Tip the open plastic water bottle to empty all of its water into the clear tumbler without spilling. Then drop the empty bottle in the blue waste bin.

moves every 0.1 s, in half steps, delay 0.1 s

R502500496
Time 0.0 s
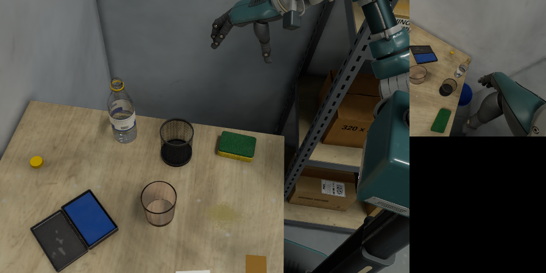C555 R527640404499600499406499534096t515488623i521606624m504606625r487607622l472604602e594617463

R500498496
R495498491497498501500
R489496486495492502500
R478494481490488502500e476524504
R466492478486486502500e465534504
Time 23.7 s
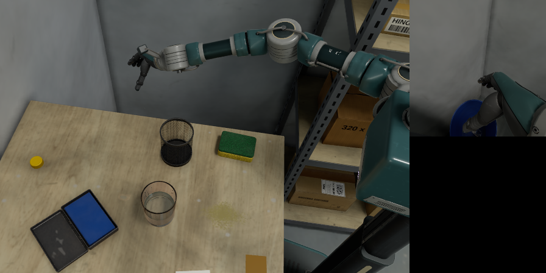C555 R454744481446583485473500596096t515488623i521605624m504606625r487607622l472603603e568683461

hold
hold
hold
hold
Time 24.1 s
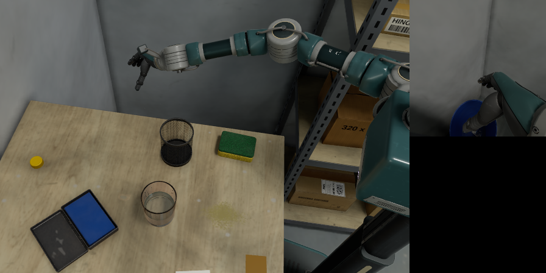C555 R454744482446583485473500596096t515488623i521605624m504606625r487607622l472603603e568683461

hold
hold
hold
hold
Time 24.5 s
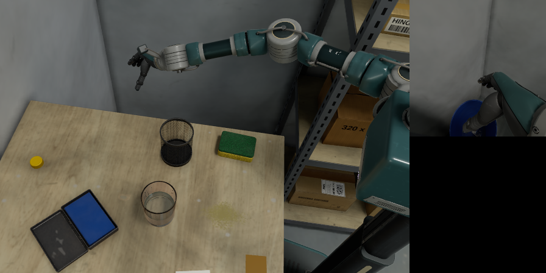C555 R454744482446583485473500596096t515488623i521605624m504606625r487607622l472603603e568683461

hold
hold
hold
hold
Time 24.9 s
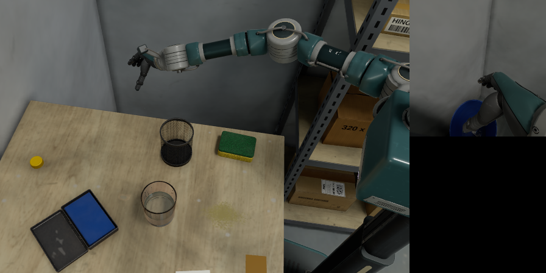C555 R454744482446583485473500596096t515488623i521605624m504606625r487607622l472603603e568683461

hold
hold
hold
hold
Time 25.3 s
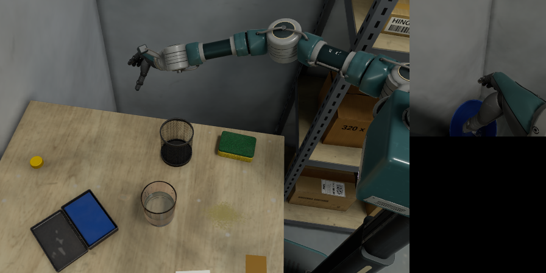C555 R454744482446583485473500596096t515488623i521605624m504606625r487607622l472603603e568683461

hold
hold
hold
hold
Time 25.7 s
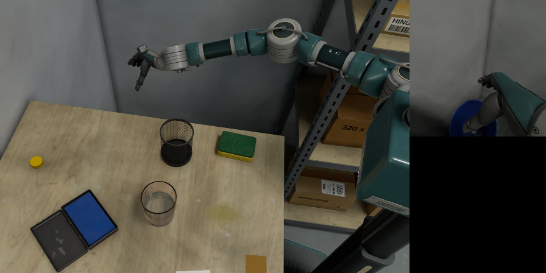C555 R454744482446583485473500596096t515488623i521605624m504606625r487607622l472603603e568683461

hold
hold
hold
hold
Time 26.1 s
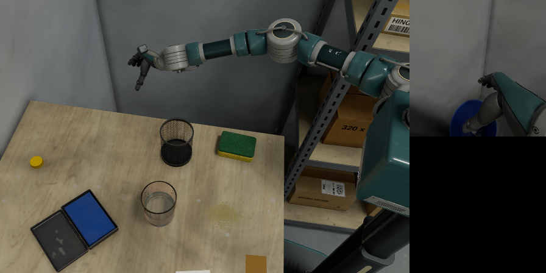C555 R454744482446583485473500596096t515488623i521605624m504606625r487607622l472603603e568683461

hold
hold
hold
hold
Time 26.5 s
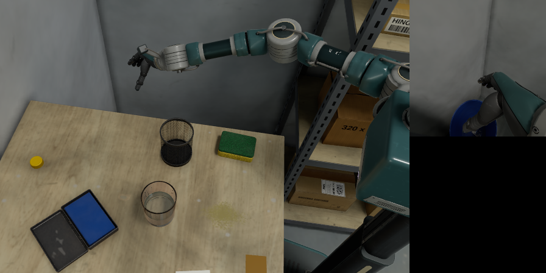C555 R454744482446583485473500596096t515488623i521605624m504606625r487607622l472603603e568683461

hold
hold
hold
hold
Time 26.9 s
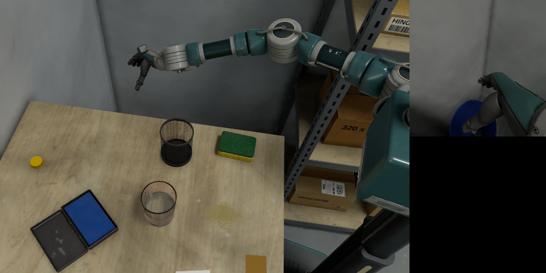C555 R454744482446583485473500596096t515488623i521605624m504606625r487607622l472603603e568683461

hold
hold
hold
hold
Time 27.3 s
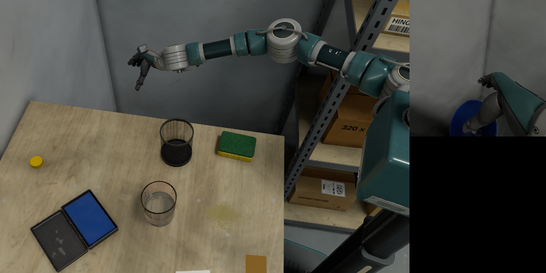C555 R454744482446583485473500596096t515488623i521605624m504606625r487607622l472603603e568683461

hold
hold
hold
hold
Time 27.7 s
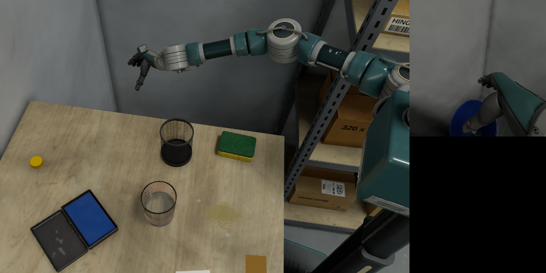C555 R454744482446583485473500596096t515488623i521605624m504606625r487607622l472603603e568683461

hold
hold
hold
hold
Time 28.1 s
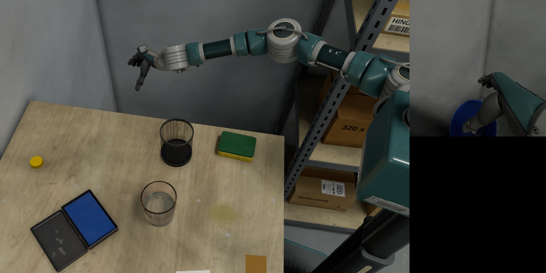C555 R454744482446583485473500596096t515488623i521605624m504606625r487607622l472603603e568683461

done
